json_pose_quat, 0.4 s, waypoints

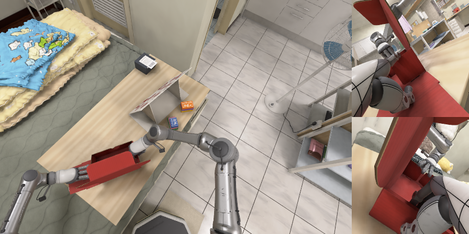R 638 -119 159, -3 18 -98, 6 98 17, 9, tips 16 35 135, 26 60 135, 7 60 135, -11 47 60. L 655 175 109, -11 -44 -89, 17 87 -45, 80, tips 23 -71 118, 37 -164 91, 6 -170 105, -22 -162 98. Base. Camera 397 -134 1140, 33 -28 -90, -45 -88 11
{"right": {"position": [0.638, -0.119, 0.159], "rotation": [0.016, -0.028, -0.996, -0.088], "gripper": 0.009, "thumb": [0.016, 0.035, 0.135], "index": [0.026, 0.060, 0.135], "middle": [0.007, 0.060, 0.135], "ring": [-0.011, 0.047, 0.060]}, "left": {"position": [0.655, 0.175, 0.109], "rotation": [0.036, -0.095, -0.967, 0.232], "gripper": 0.080, "thumb": [0.023, -0.071, 0.118], "index": [0.037, -0.164, 0.091], "middle": [0.006, -0.170, 0.105], "ring": [-0.022, -0.162, 0.098]}, "base": [0.000, 0.000, 0.000]}

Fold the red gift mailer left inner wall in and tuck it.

{"right": {"position": [0.636, -0.119, 0.187], "rotation": [0.023, -0.032, -0.998, -0.056], "gripper": 0.025, "thumb": [0.015, 0.027, 0.134], "index": [0.026, 0.071, 0.135], "middle": [0.007, 0.072, 0.135], "ring": [-0.011, 0.045, 0.065]}, "left": {"position": [0.654, 0.175, 0.104], "rotation": [0.038, -0.095, -0.968, 0.228], "gripper": 0.083, "thumb": [0.022, -0.067, 0.120], "index": [0.037, -0.163, 0.094], "middle": [0.006, -0.169, 0.106], "ring": [-0.024, -0.161, 0.099]}}
